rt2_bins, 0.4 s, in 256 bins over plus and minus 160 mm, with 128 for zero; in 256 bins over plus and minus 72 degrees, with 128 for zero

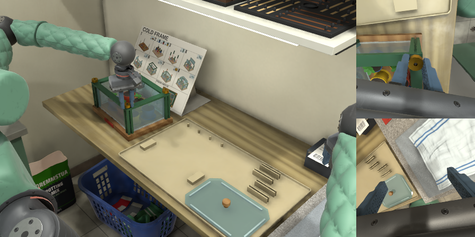R 679 -558 308, 31 14 -94, -27 -94 -23, 110. L 614 261 156, 0 0 -100, -96 29 1, 24. Base. Camera -43 -835 920, 53 64 -55, 77 -64 0

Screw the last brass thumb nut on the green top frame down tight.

0 128 128 128 128 128 128 0 128 128 128 128 128 123 255 128 128 128
